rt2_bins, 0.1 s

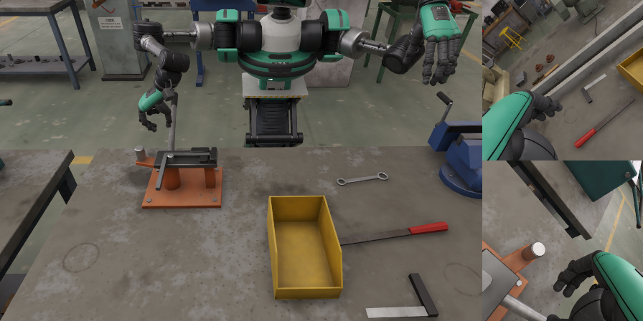R 469 -404 192, -19 14 -97, 5 -99 -16, 29, tips 15 24 124, 24 68 125, 6 69 125, -10 40 66, -21 39 60. L 573 262 413, 0 0 -100, -100 0 0, 96, tips 15 12 123, 21 -106 124, 4 -106 125, -13 -107 122, -28 -104 102. Camera 1269 -168 707, -77 1 -64, 1 100 0

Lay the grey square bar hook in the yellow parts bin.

0 146 130 128 121 125 124 179 128 124 129 128 130 129 128 129 129 128 128 129 128 128 129 128 128 128 128 128 128 0 128 128 128 128 128 128 128 128 128 128 128 128 128 128 128
